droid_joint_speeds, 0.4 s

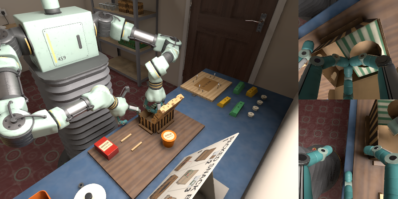R joints 67 17 -95 113 -129 59 -79, 342 128 53, -10 60 -79, 92 -25 -31, 74, tips 0 -45 147, 38 22 146, -38 23 147. L joints 65 46 -75 115 -146 114 125, 439 212 70, 1 -1 -100, -12 99 -1, 2, tips 0 11 133, 6 -4 133, -7 -4 133. Torso joints 362. Base. Camera 922 -250 657, -60 53 -60, 67 75 -1

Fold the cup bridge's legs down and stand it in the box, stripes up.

[0.00, 0.00, 0.00, 0.00, 0.00, 0.00, 0.00, 0.48, 0.000, 0.000, 0.000, 0.000, 0.000, 0.000, 0.000, 0.000, 0.000, -0.10, -0.02, -0.01, -0.07, -0.06, -0.11, 0.01, 1.00, 0.000, 0.000, 0.000, 0.000, 0.000, 0.000, 0.000, 0.000, 0.000, 0.000, 0.000, 0.000, 0.000]
